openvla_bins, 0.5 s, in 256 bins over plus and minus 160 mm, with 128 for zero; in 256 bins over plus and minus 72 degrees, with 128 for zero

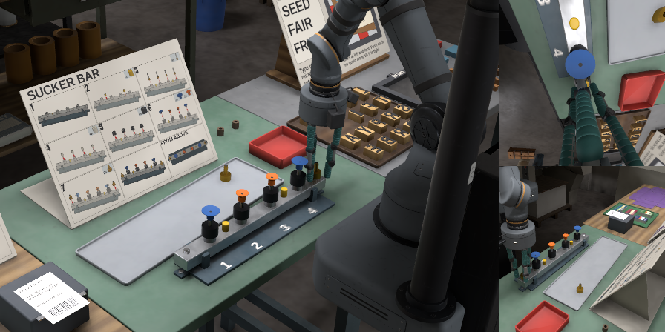R 149 10 1850, -4 85 53, -99 -11 9, 34. Camera 1046, 5 -85 -53

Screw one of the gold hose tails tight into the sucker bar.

128 128 128 129 101 112 68
